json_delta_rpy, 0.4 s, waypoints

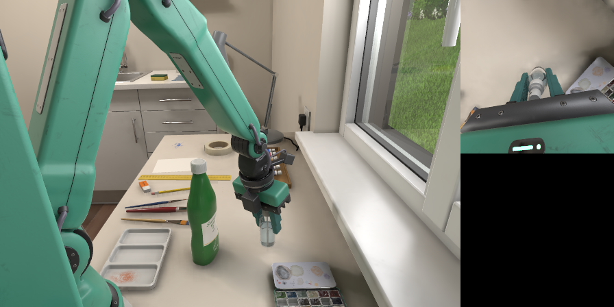R 401 -23 52, 26 -1 -97, 9 -100 4, 34. Camera -31 -376 461, 62 68 -39, 73 -69 -4

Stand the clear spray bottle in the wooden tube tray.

{"arm": {"position": {"x": 5.8, "y": 4.9, "z": 37.1}, "rotation": {"roll": 0.0, "pitch": 0.1, "yaw": 0.5}, "grip": 0.28}}
